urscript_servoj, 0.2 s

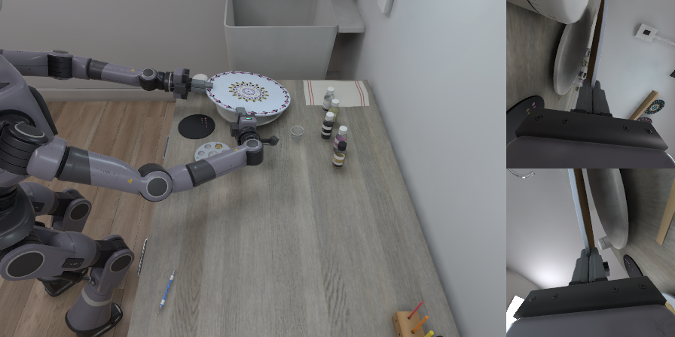R joints 47 30 -10 40 -68 72 11, 644 -313 94, 56 82 -10, -20 2 -98, 6. L joints 65 -4 -81 45 -36 -3 20, 663 -136 93, 69 -71 -16, 21 -1 98, 6. Torso joints 273. Camera -7 -1014 882, 48 47 -74, 70 -71 0
servoj([0.8210, 0.5180, -0.1799, 0.7011, -1.1818, 1.2575, 0.1855]) # right
rq_move(239) # right
servoj([1.1423, -0.0647, -1.4081, 0.7887, -0.6364, -0.0595, 0.3510]) # left
rq_move(239) # left
set_torso([0.273])

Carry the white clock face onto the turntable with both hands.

servoj([0.8278, 0.4963, -0.1778, 0.6419, -1.1739, 1.2660, 0.1226]) # right
rq_move(254) # right
servoj([1.0718, -0.1016, -1.2816, 0.7337, -0.7235, -0.0142, 0.2993]) # left
rq_move(254) # left
